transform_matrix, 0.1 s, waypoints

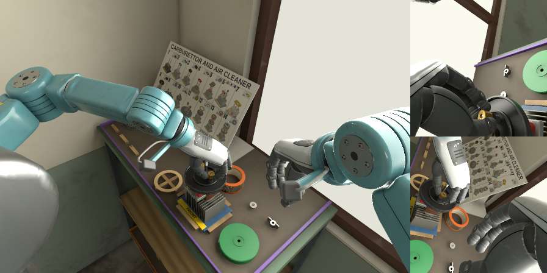R 478 -239 266, 0 0 -100, 76 65 0, 22, tips 15 28 125, 24 65 125, 7 66 126. L 522 -74 166, 24 7 -97, -45 89 -5, 9, tips 19 -35 123, 23 -60 125, 6 -59 124. Base. Camera 160 -263 620, 67 38 -64, 52 -85 4
right matrix: -0.655 0.756 0.000 0.478 0.756 0.655 -0.002 -0.239 -0.001 -0.001 -1.000 0.266; gripper: 0.022; thumb: 0.015 0.028 0.125; index: 0.024 0.065 0.125; middle: 0.007 0.066 0.126
left matrix: -0.862 -0.449 0.237 0.522 -0.446 0.892 0.068 -0.074 -0.242 -0.047 -0.969 0.166; gripper: 0.009; thumb: 0.019 -0.035 0.123; index: 0.023 -0.060 0.125; middle: 0.006 -0.059 0.124
base: 0.000 0.000 0.000

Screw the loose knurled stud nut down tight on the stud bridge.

right matrix: -0.652 0.758 0.005 0.478 0.758 0.652 -0.004 -0.239 -0.006 0.001 -1.000 0.265; gripper: 0.023; middle: 0.007 0.066 0.125
left matrix: -0.401 -0.905 0.143 0.522 -0.884 0.424 0.200 -0.075 -0.241 -0.047 -0.969 0.165; thumb: 0.019 -0.037 0.122; index: 0.022 -0.060 0.125
base: 0.000 0.000 -0.001
